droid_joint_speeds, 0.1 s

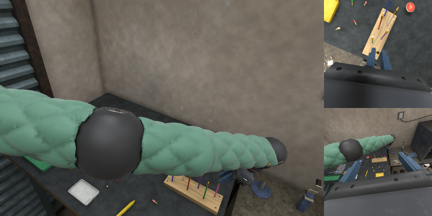R joints 46 47 -24 137 -108 63 12, 636 -122 560, 53 78 -34, 83 -55 5, 110. L joints 88 -20 121 45 48 89 -40, 953 254 143, -45 21 -87, 41 91 0, 15. Torso joints 819. Camera 648 -155 727, 12 83 -54, 99 -11 6

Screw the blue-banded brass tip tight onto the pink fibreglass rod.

[0.00, 0.00, 0.00, 0.00, 0.00, 0.00, 0.00, 0.00, 0.02, 0.34, 0.21, -0.17, 0.69, 0.39, 1.75, 0.86, 0.000]
